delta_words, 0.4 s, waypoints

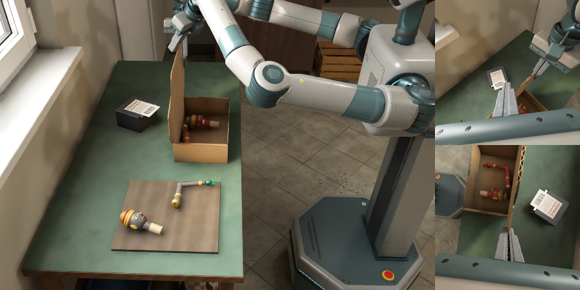R -128 763 1440, -1 98 -21, -100 0 4, 2. L -147 628 1302, -45 82 35, 62 0 79, 0. Base. Camera 967, 0 63 78, 100 0 0

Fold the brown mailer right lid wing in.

R near 1 tipaway 0 close 2 L right 59 down 38 near 2 tipaway 0 B500500500
